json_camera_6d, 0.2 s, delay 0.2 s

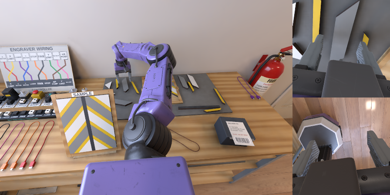R 348 578 55, 0 71 71, 7 71 -71, 94. L -145 -115 877, 0 71 71, 97 -17 17, 66. Base. Head 86 45. Camera 593, 0 -71 -71
{"right": {"position": [0.348, 0.578, 0.055], "rotation": [0.997, -0.050, 0.050, 0.071, 0.705, -0.705], "gripper": 0.094}, "left": {"position": [-0.145, -0.115, 0.877], "rotation": [-0.242, -0.685, 0.688, 0.970, -0.169, 0.173], "gripper": 0.066}, "base": [0.000, 0.000, 0.000], "head": [1.500, 0.785]}

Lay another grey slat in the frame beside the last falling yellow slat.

{"right": {"position": [0.348, 0.577, 0.055], "rotation": [0.997, -0.050, 0.050, 0.071, 0.705, -0.706], "gripper": 0.094}, "left": {"position": [-0.145, -0.111, 0.881], "rotation": [-0.241, -0.683, 0.689, 0.971, -0.169, 0.172], "gripper": 0.046}, "base": [0.000, 0.000, 0.000], "head": [1.500, 0.785]}
